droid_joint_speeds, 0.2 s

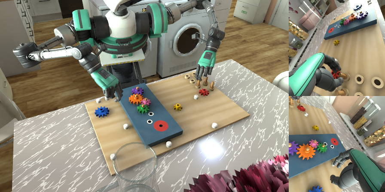R joints 92 59 -65 117 83 -69 12, 521 -127 904, 0 0 -100, 71 71 0, 27, tips 15 26 124, 24 68 125, 6 68 125, -10 40 66, -21 39 60. L joints 52 114 -45 125 126 -43 -40, 420 344 852, -1 0 -100, -71 70 1, 19, tips 15 -30 125, 24 -64 126, 6 -64 125, -10 -41 66, -22 -39 60. Torso joints 136. Base. Camera 1172 -166 1447, -74 20 -65, 27 96 0

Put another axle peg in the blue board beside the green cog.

[0.00, 0.00, 0.00, 0.00, 0.00, 0.00, 0.00, 0.71, 0.000, 0.000, 0.000, 0.000, 0.000, 0.000, 0.000, 0.000, 0.000, 0.000, 0.000, 0.000, 0.000, 0.000, 0.000, -0.05, -0.05, -0.10, 0.00, -0.08, 0.12, -0.04, 0.80, 0.000, 0.000, 0.000, 0.000, 0.000, 0.000, 0.000, 0.000, 0.000, 0.000, 0.000, 0.000, 0.000, 0.000, 0.000, 0.000, 0.000, 0.000, 0.00]
